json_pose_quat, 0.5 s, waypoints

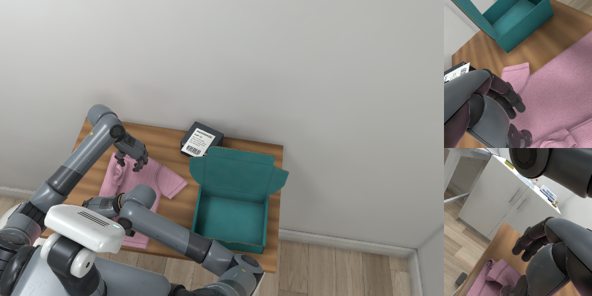R 364 190 53, -3 24 -97, -12 96 24, 47, tips 17 15 123, 26 78 124, 6 79 124, -15 78 121. L 575 161 86, -3 19 -98, -13 97 19, 26, tips 17 -25 123, 25 -68 124, 6 -68 124, -15 -68 121. Base. Camera -161 -246 1323, 59 8 -81, 24 -97 8
{"right": {"position": [0.364, 0.190, 0.053], "rotation": [0.005, 0.062, -0.991, -0.120], "gripper": 0.047, "thumb": [0.017, 0.015, 0.123], "index": [0.026, 0.078, 0.124], "middle": [0.006, 0.079, 0.124], "ring": [-0.015, 0.078, 0.121]}, "left": {"position": [0.575, 0.161, 0.086], "rotation": [0.007, 0.067, -0.993, -0.095], "gripper": 0.026, "thumb": [0.017, -0.025, 0.123], "index": [0.025, -0.068, 0.124], "middle": [0.006, -0.068, 0.124], "ring": [-0.015, -0.068, 0.121]}, "base": [0.000, 0.000, 0.000]}

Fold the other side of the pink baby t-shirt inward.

{"right": {"position": [0.362, 0.215, 0.052], "rotation": [-0.006, 0.063, -0.997, 0.048]}, "left": {"position": [0.570, 0.105, 0.131], "rotation": [0.005, 0.066, -0.998, 0.002], "ring": [-0.015, -0.069, 0.121]}}
